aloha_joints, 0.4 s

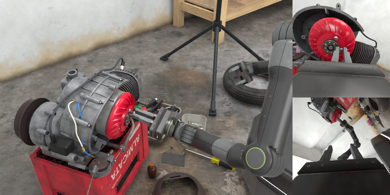R joints 26 3 37 102 -105 -165, 456 -37 315, -21 95 23, -67 3 -74, 58. L joints -21 35 97 -96 -39 145, 428 554 408, 85 49 20, 45 -87 22, 13. Torso joints 229. Camera -332 1044 1117, 67 -47 -58, -60 -80 -4
[-0.367, 0.616, 1.686, -1.681, -0.676, 2.535, 0.11, 0.446, 0.055, 0.648, 1.782, -1.834, -2.885, 0.53, 0.229]

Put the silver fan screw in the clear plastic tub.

[-0.383, 0.608, 1.696, -1.693, -0.680, 2.579, 0.00, 0.445, 0.056, 0.650, 1.783, -1.834, -2.884, 0.53, 0.229]
